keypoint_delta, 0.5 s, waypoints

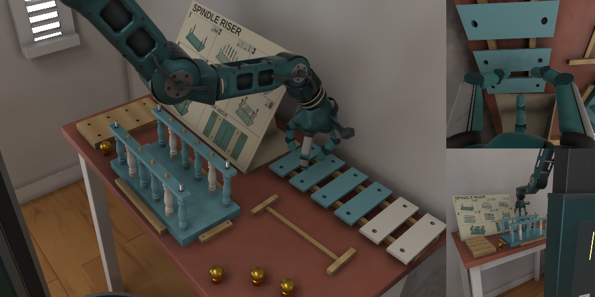R 207 704 866, -1 100 0, -99 -1 -15, 56, tips 0 -30 153, 25 15 153, -43 25 153. Base. Camera 763, 1 62 78, 100 -1 0

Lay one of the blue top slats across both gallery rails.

R505507512502500502503502496t500500500i500500500m500500500 B500500500
